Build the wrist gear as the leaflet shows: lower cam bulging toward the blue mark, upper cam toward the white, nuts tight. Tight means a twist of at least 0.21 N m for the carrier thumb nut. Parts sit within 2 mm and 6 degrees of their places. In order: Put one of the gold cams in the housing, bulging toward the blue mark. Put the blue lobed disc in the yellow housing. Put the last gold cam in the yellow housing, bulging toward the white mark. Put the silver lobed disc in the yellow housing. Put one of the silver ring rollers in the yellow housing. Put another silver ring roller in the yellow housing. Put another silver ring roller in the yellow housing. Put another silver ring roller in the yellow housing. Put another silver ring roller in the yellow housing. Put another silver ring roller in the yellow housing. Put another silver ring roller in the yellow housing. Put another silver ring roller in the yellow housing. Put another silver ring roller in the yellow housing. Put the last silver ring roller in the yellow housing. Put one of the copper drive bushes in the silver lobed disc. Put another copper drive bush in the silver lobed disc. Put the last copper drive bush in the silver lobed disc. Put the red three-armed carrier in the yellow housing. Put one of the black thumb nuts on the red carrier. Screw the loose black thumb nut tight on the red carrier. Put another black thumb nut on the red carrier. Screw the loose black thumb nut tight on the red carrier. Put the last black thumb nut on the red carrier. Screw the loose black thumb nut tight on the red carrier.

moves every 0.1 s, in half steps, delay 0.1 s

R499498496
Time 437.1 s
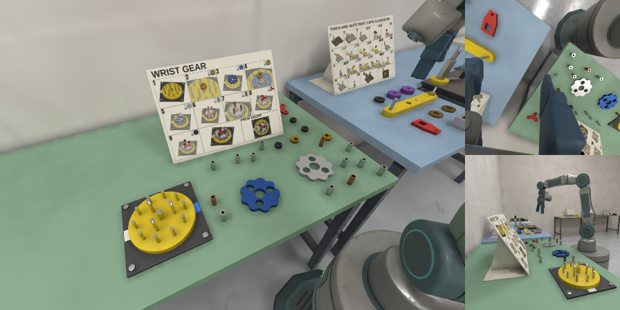C544 R623562386500600500424500435090e597498295

R499494496
R499486498e501488502
R501476497e501476502
R501464496e500466500
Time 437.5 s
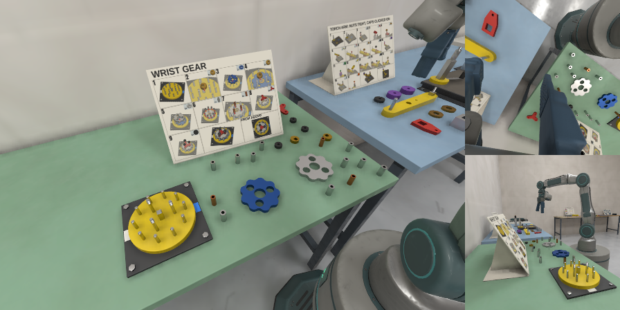C544 R623560386500600500424500435090e597497295

R499456496e500462500
R499446498e500458500
R499446498e501458502
R499452496e500458500
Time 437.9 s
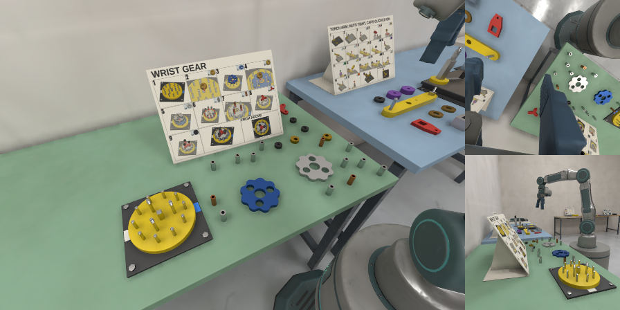C544 R623551386500600500424500435090e597489295

R499456496e500458500
R501456497e500458500
R501456497e501458502
R499456498e501458502
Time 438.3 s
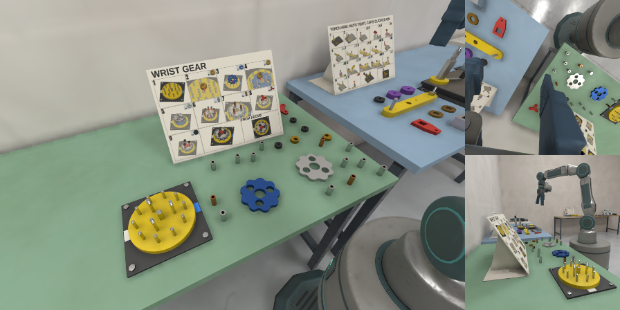C544 R623541386500600500424500435090e597479295

R499458496e500458500
R499458496e500458500
R501456496e500458500
R501454497e500458500
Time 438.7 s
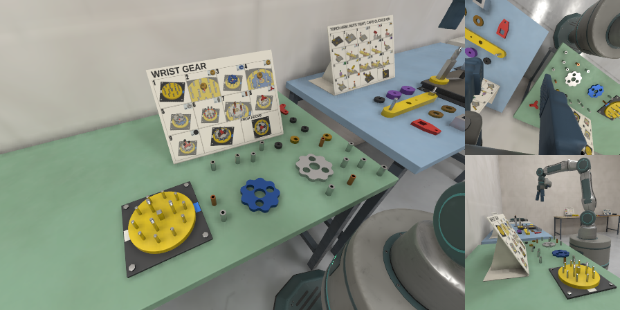C544 R623532386500600500424500435090e597470295

R499454498e501458502
R499456496e500458500
R499458496e500458500
R501456496e500458500
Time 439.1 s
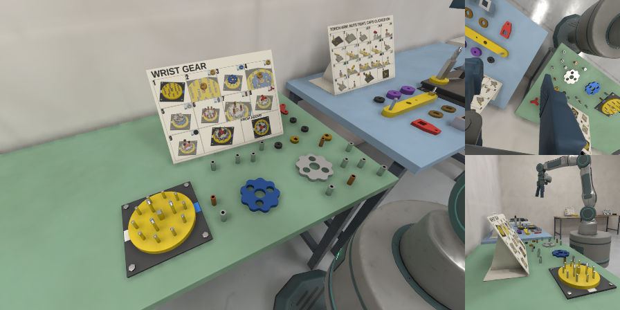C544 R623523386500600500424500435090e597461295

R501454496e501458502
R499458496e500458500
R499468498e500458500
R499478498e501470502
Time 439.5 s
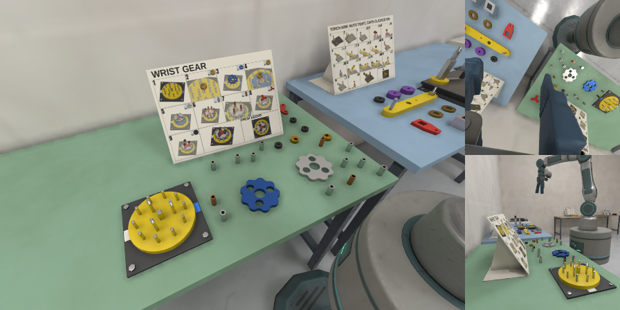C544 R623514386500600500424500435090e597452295

R501488496e500486500
hold
hold
hold
hold
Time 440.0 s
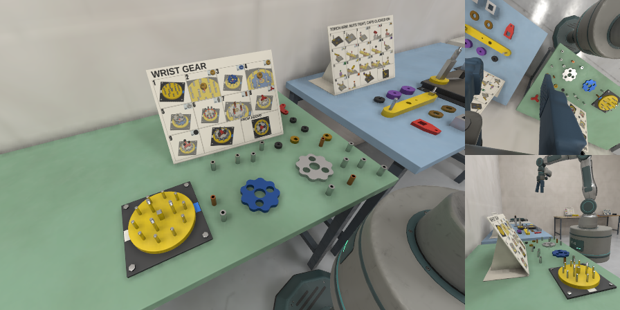C544 R623512386500600500424500435090e597448295

R483494499500500500460
R461492504500502500460
R440508509499504503460
R428530511499506503460
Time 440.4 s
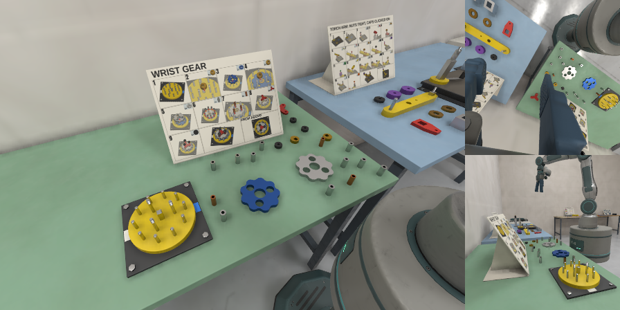C544 R618512387500600500423500436078e597448295

R421556515499506503476
R418572514497508505500
R426586511498510507500
R434594511498510507500
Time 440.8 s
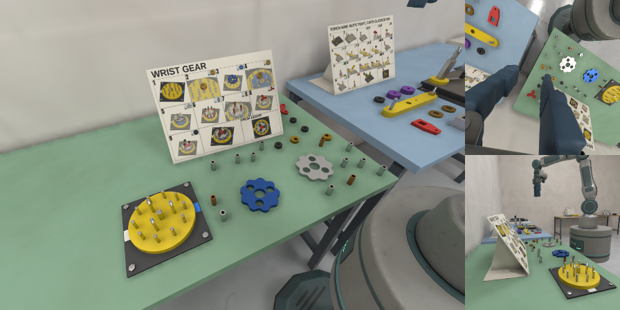C544 R601526391498600498419497441042e595448298

R444600508498510507500
R450604508498512507500
R458608505498512507500
R463610503498512507500
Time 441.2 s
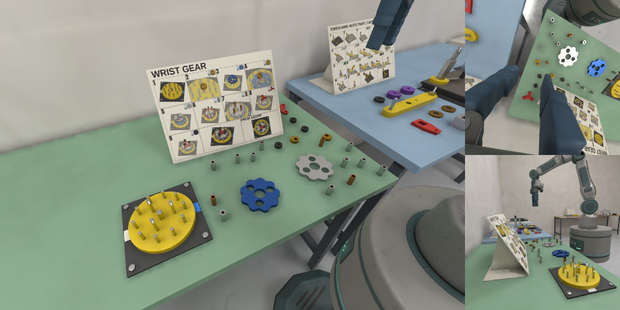C544 R589548393494600496415492448042e593450307

R469612502498512507500
R473614502498512507500
R480616502498512507500
R484616501500512506500
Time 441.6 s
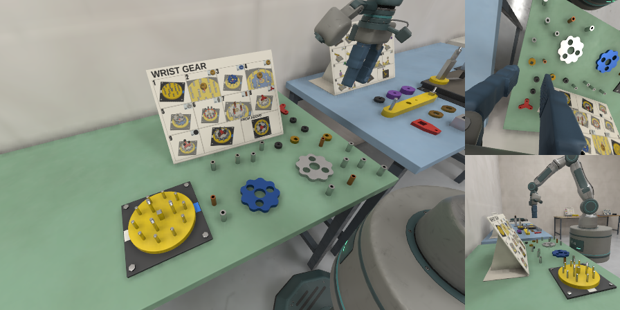C544 R582573395489599493411487456042e592454320

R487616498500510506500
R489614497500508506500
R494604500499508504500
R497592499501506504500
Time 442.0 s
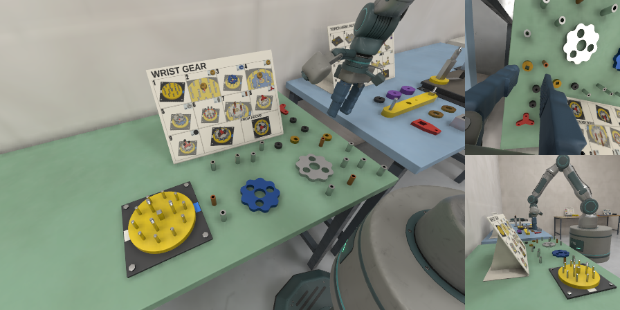C544 R579599395484598493409482463042e591462336

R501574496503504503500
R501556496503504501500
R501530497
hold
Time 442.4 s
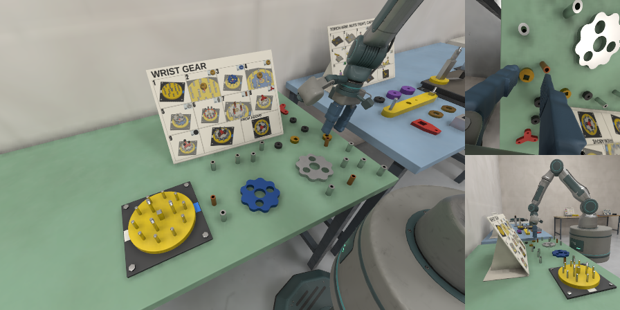C544 R579614395482598493408481466042e591471348

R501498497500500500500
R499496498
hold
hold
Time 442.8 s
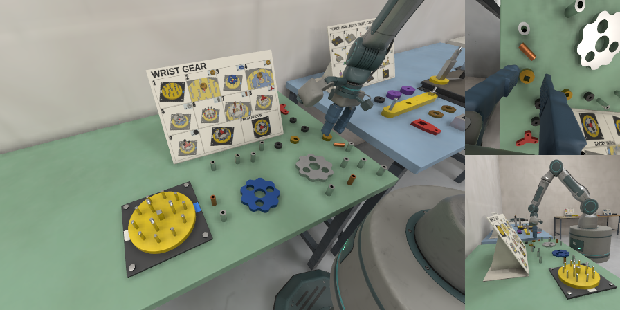C544 R579615396482598493408481466042e591472349

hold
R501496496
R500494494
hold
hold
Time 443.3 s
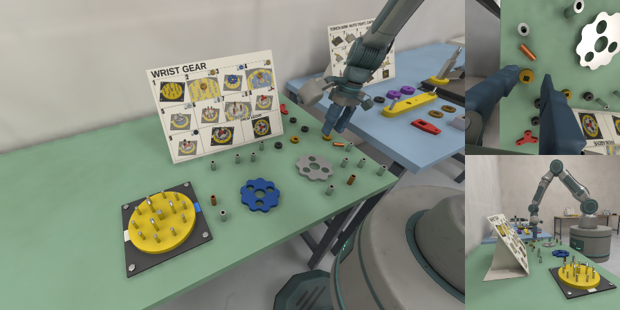C544 R579614395482598493408481466042e591471348

R499498498
hold
R501510502500502500500
R502530512502504499500
R503538516502504499500
R502526508
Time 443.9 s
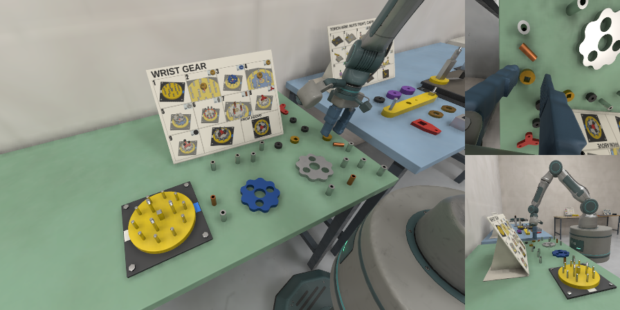C544 R579617397482598494407481467042e591474351

R504516499500502500500
R505514496
R504510499
hold
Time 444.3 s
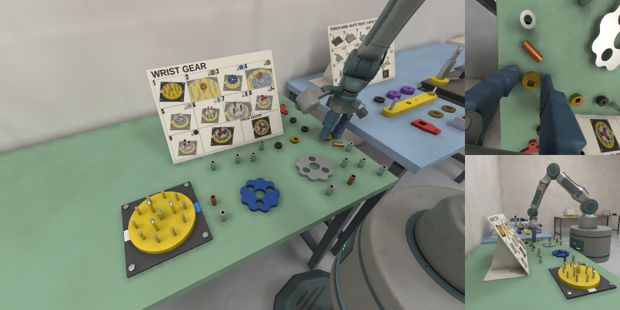C544 R580623398482598494407481469042e592477355

hold
R500502500501500502484
hold
hold
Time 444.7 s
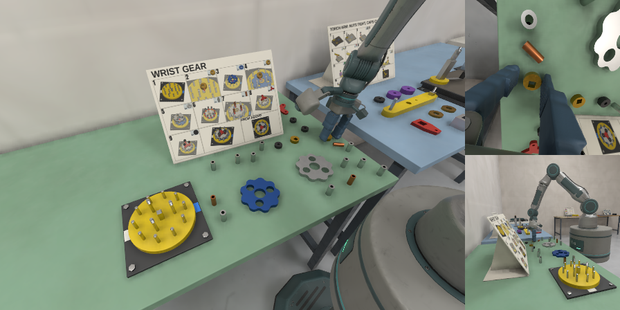C544 R580623398482598494407481469041e592478355

hold
R499500496500498500500
hold
R499500496500500500494
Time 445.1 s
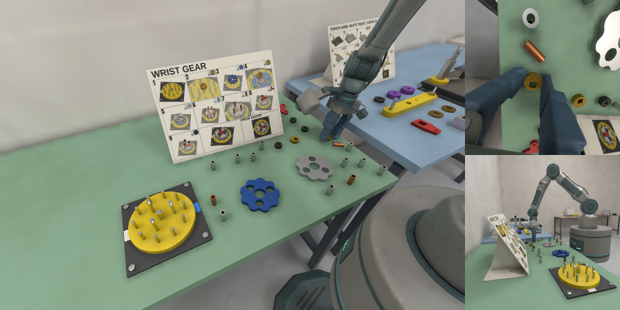C544 R580623398482598494407481468030e592478355

hold
hold
R499476498500498500500
R500450500500494500500
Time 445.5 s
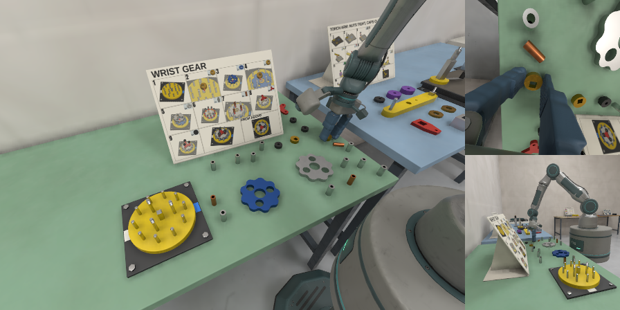C544 R580623398482598494407481468030e592478355

R496420506500482500500
R487408504498468501500
R456416480498458501500
R422436454498454501500
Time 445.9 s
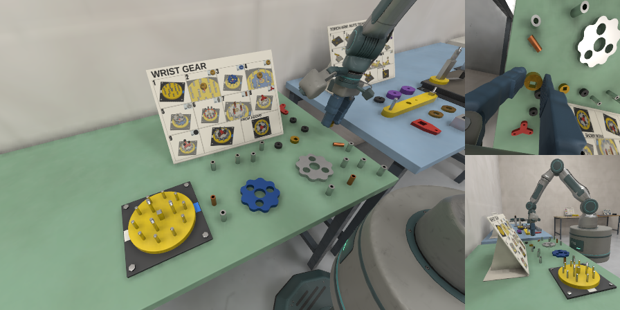C544 R578607399483598491414481453030e591470347

R403458432500456500500
R400476423500464500500
R401484420498468501500
R399488421498468501500
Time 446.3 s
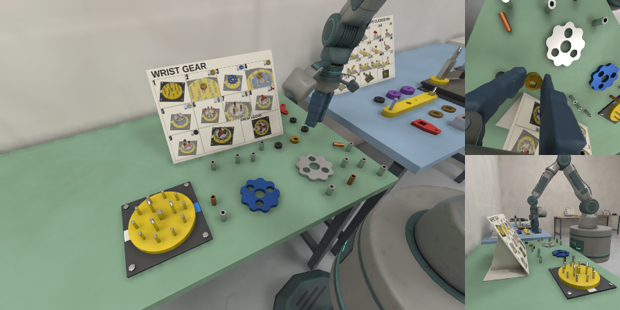C544 R557599385488598487432482429030e581463336

R399490421499468503500
R399490421499466503500
R398488424499464503500
R398490424498464501500
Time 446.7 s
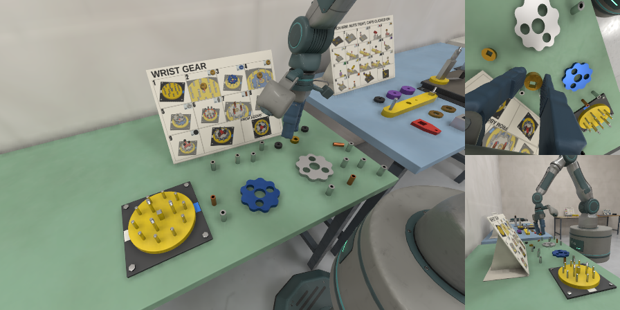C544 R535597369492598484452482414030e570460327

R398492424498466501500
R398494424499466503500
R398496424499466503500
R400500425499466503500
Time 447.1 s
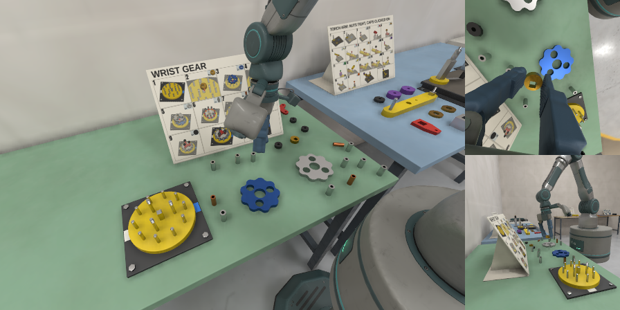C544 R512596353497598482477482404030e559461320

R398500425499468503500
R398500425498468501500
R399502427498466501500
R399504427499464503500
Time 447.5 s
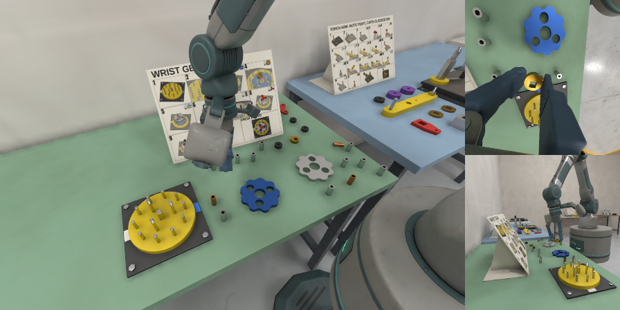C544 R490596337502598482501482402030e546464313

R399504427499466503500
R400504429499466503500
R406506436499468503500
R417508443499472503500
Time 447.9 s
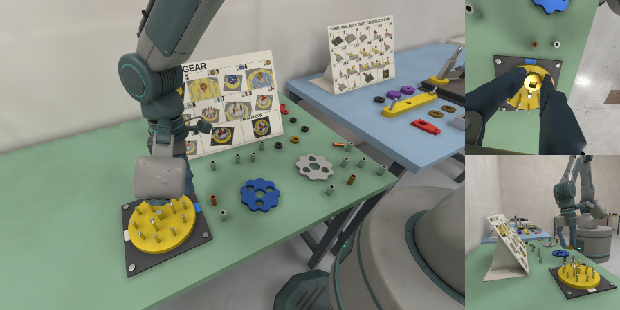C544 R468597322507598483527482405030e532471307

R437512455499480503500
R459516469498486501500
R481512485
R495504497499498503500
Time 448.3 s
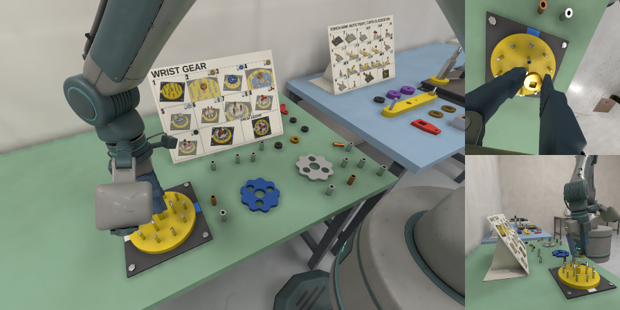C544 R455600313509598484540481410030e522479302

hold
hold
hold
hold
R504498501
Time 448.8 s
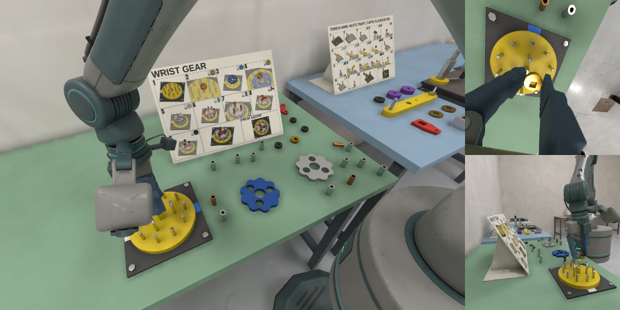C544 R455601313508598483541481411030e522479303

hold
R505496503
hold
hold
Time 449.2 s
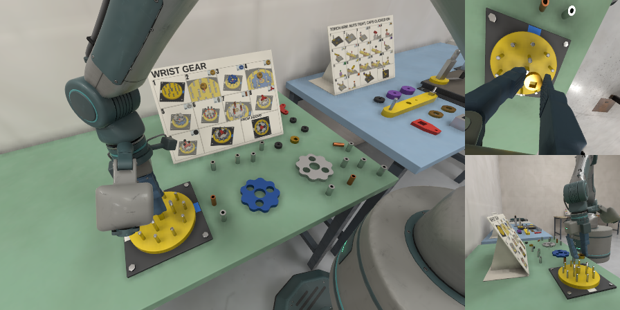C544 R455601314508598483541481411030e522479303

hold
R499508509
R495522518501498502500
R497534516
R500536506
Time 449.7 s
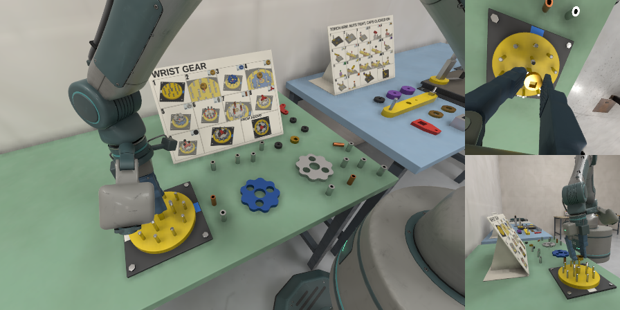C544 R454603316508598483541481411030e520481304

R502526499
R504514499
R502506499
R502504499
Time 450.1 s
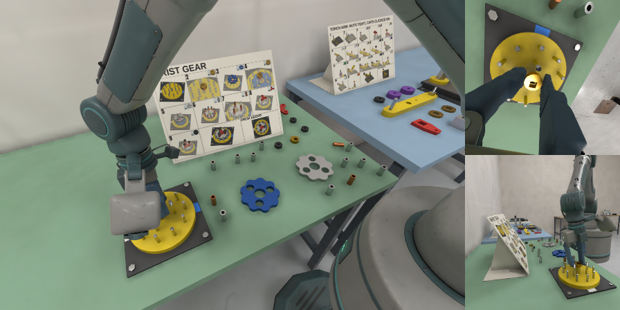C544 R454610316508598483542482411030e518485305

R502502499
hold
hold
hold
